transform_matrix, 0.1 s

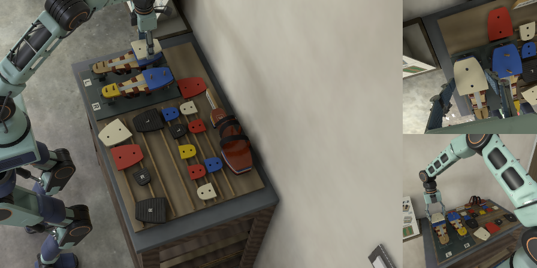R 560 214 138, -1 0 -100, -1 -100 0, 83. Base. Camera 191 -1049 1612, 24 48 -84, 93 -37 5
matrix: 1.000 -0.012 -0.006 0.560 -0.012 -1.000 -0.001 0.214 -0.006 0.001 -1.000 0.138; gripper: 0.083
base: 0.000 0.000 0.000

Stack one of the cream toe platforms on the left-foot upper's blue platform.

matrix: 1.000 -0.014 -0.006 0.561 -0.014 -1.000 0.000 0.213 -0.006 0.000 -1.000 0.134; gripper: 0.079
